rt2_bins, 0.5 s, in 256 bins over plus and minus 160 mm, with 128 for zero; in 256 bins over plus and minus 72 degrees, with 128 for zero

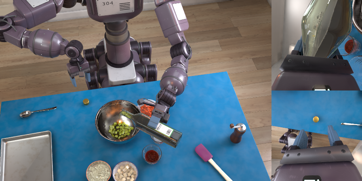R 538 -223 163, 35 2 -94, 36 -93 12, 62. L 867 70 182, 83 -55 1, -2 -5 -100, 61. Camera 1526 -76 1431, -57 7 -82, 15 99 -2

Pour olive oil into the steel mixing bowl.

0 128 128 128 128 128 128 87 128 128 128 128 128 128 115
